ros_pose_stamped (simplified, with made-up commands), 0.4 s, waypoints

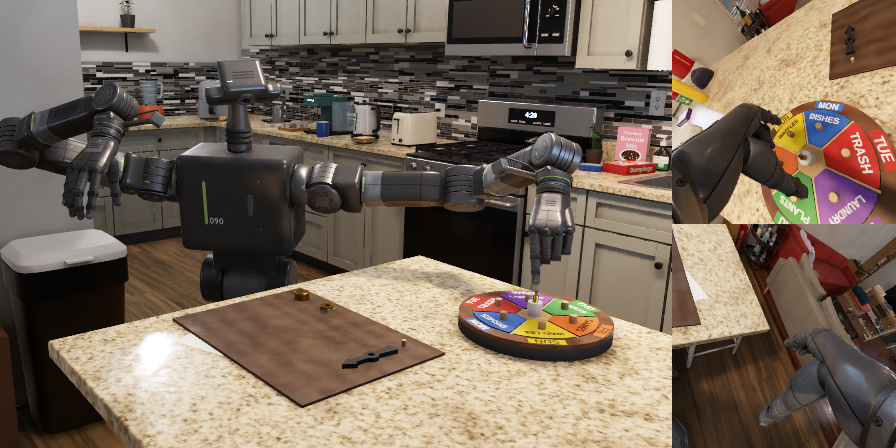R 410 -155 193, 0 0 -100, 100 0 0, 96, tips 15 -12 123, 21 106 124, 4 106 125, -13 107 122, -28 104 102. L 392 693 120, 0 0 -100, -99 12 0, 69, tips 15 10 124, 15 -104 124, 7 -44 74, -10 -40 66, -22 -39 59. Base. Camera 1620 566 484, -95 -19 -23, -20 98 1
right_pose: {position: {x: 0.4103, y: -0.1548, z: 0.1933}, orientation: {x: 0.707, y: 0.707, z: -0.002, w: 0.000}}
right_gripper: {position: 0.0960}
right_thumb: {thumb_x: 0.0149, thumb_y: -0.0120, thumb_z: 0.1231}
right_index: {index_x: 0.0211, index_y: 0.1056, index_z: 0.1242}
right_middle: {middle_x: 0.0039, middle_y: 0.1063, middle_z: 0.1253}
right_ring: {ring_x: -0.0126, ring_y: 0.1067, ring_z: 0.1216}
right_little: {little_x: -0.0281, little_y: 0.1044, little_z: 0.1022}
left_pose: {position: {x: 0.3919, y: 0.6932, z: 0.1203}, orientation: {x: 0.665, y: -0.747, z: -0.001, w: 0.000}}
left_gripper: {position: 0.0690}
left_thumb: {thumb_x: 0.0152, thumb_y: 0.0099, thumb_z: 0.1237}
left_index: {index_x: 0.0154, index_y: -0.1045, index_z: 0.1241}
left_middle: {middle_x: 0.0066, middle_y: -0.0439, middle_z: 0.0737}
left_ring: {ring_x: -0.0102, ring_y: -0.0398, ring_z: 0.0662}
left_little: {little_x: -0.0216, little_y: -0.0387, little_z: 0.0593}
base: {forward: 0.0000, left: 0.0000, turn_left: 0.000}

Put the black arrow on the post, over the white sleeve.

right_pose: {position: {x: 0.4101, y: -0.1549, z: 0.1934}, orientation: {x: 0.707, y: 0.707, z: -0.002, w: 0.000}}
left_pose: {position: {x: 0.4319, y: 0.6373, z: 0.1355}, orientation: {x: 0.766, y: -0.643, z: -0.001, w: -0.001}}
left_gripper: {position: 0.0388}
left_thumb: {thumb_x: 0.0152, thumb_y: -0.0114, thumb_z: 0.1122}
left_index: {index_x: 0.0154, index_y: -0.0828, index_z: 0.1133}
left_middle: {middle_x: 0.0066, middle_y: -0.0439, middle_z: 0.0738}
left_little: {little_x: -0.0213, little_y: -0.0386, little_z: 0.0593}
